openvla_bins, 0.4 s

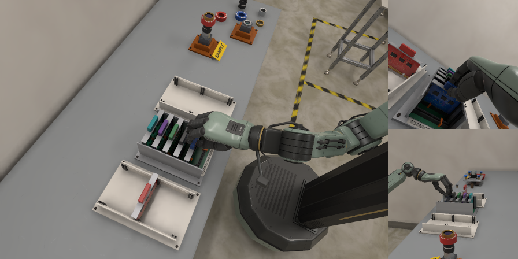R 8 34 649, -53 23 82, -76 -56 -33, 9, tips 19 46 148, 27 74 151, 5 74 151, -16 67 146. Camera 698, 9 -48 -87

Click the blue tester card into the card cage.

130 123 116 128 128 128 26 128 123 129 128 132 129 128 131 129 128 130 128
